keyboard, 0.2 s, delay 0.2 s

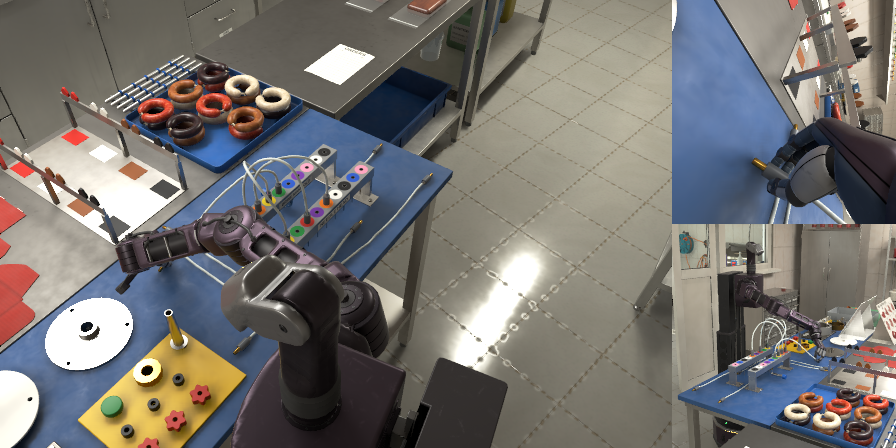R -396 1049 867, 38 88 29, -61 0 79, 10, tips 12 27 104, 20 49 106, 4 49 105, -8 34 52, -18 33 47. Base. Camera 1077, 0 73 68, 100 0 0

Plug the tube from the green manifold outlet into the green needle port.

> a1 r3 x10 ring 0 0 -1 little 0 1 -1
